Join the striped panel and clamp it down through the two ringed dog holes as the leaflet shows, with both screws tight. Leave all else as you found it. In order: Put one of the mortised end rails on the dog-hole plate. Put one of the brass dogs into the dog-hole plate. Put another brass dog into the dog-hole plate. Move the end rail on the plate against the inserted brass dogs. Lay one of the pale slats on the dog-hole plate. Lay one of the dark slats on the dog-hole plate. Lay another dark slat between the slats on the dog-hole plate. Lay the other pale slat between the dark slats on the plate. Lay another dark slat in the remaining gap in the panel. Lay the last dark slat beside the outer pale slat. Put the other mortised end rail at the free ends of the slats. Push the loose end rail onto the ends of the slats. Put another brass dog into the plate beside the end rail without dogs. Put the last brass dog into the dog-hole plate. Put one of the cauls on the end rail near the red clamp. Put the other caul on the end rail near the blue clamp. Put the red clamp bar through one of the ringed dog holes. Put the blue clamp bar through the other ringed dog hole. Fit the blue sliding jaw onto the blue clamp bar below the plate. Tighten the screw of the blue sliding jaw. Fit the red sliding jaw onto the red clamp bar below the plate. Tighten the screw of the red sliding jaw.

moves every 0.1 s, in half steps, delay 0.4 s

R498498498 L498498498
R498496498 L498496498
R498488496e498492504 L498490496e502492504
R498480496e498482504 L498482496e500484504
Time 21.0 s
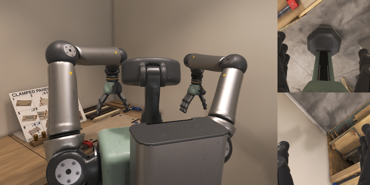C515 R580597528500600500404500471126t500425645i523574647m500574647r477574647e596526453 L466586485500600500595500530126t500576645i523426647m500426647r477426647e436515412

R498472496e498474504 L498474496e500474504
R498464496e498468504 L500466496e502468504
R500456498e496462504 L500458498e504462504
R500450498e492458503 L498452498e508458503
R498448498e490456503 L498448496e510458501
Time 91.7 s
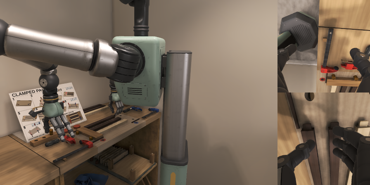C515 R455627598502600498581497441031t500475644i523524647m500524647r477524647e517524613 L406602449500600499419500558099t500559645i523398629m500442646r477398629e404501382

R449498607
R449500605504502500500
R451500599
R460498582504502502500
R472498560
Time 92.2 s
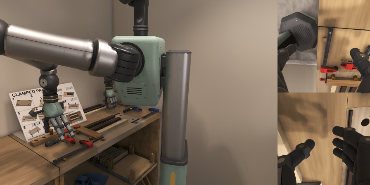C515 R439628631501600498580498440032t500474645i523524647m500524647r477524647e499523613 L406602449500600499419500558099t500559645i523398629m500442646r477398629e404501382

R490498533
hold
R504496498
hold
R502500496
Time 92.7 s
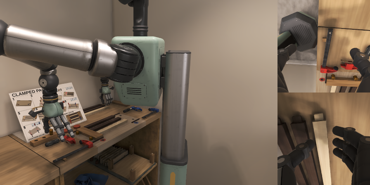C515 R428629652501600499579499439032t500474645i523524647m500524647r477524647e481526609 L405602449500600499419500558099t500559645i523398629m500442646r477398629e404501382

R507516490
R511532485500502498500
R513530489
R509520493
R507514492
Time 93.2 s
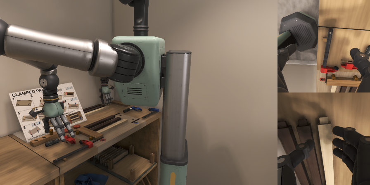C515 R428629654500600500579500439032t500474645i523524647m500524647r477524647e480527608 L405602449500600499419500558099t500559645i523398629m500442646r477398629e404501382

R507508492
hold
R504498498
hold
hold
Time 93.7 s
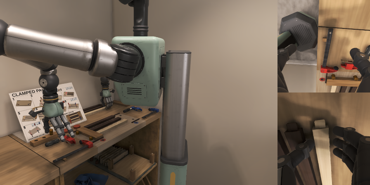C515 R430636652501600500578499438032t500474645i523524647m500524647r477524647e480530608 L405602449500600499419500558099t500559645i523398629m500442646r477398629e404501382

Rt500503500i500498500m500498500r500498500
Rt500506500i500495500m500495500r500495500
Rm500495500r500495500
Rt500505500i500495500m500495500r500495500
Rt500505498i500498499m500498499r500498499
Rt500515494i500493498m500493498r500494498
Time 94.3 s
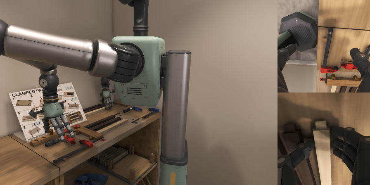C515 R431637652501600500578499438029t500476645i523523647m500522647r477523647e480530608 L405602449500600499419500558099t500559645i523398629m500442646r477398629e404501382

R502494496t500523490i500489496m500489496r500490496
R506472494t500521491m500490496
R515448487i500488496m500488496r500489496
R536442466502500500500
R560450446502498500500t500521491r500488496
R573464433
